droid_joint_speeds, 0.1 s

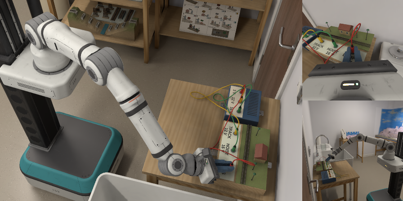R joints 28 70 60 89 52 -123, 847 -225 67, 79 47 -40, 52 -86 1, 10. Torso joints 550. Base. Camera 792 -867 1175, -20 58 -79, 94 33 0

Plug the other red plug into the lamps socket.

[0.00, 0.05, -0.02, 0.02, 0.00, -0.04, 1.00, -0.001, 0.000, 0.000, 0.00]
